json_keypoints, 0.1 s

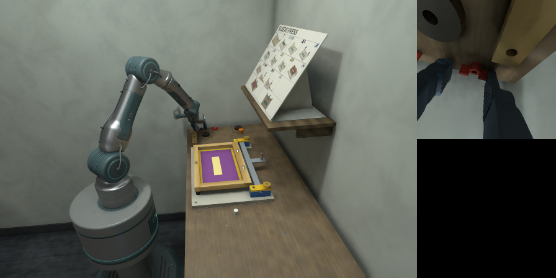R 389 543 820, 4 64 -77, -100 6 0, 52. Base. Camera 404 -854 1491, 4 88 -48, 100 -7 -6
{"arm": {"points": [385.1, 465.9, 912.4, 425.5, 540.7, 820.3, 353.3, 545.1, 820.6]}, "base": [0.0, 0.0, 0.000]}

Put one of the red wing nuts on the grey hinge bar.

{"arm": {"points": [385.6, 465.7, 912.0, 418.6, 541.0, 820.0, 361.4, 544.5, 820.2]}, "base": [-0.2, -0.1, 0.000]}
